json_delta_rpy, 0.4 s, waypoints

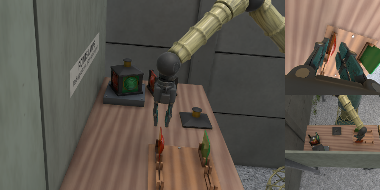R 752 185 1007, 0 0 -100, -99 -12 0, 30. Base. Camera 718 1209 1572, 10 -90 -41, -99 -15 8

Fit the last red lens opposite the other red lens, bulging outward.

{"arm": {"position": {"x": -5.2, "y": 31.1, "z": -1.6}, "rotation": {"roll": 0.3, "pitch": -0.1, "yaw": 0.0}}}
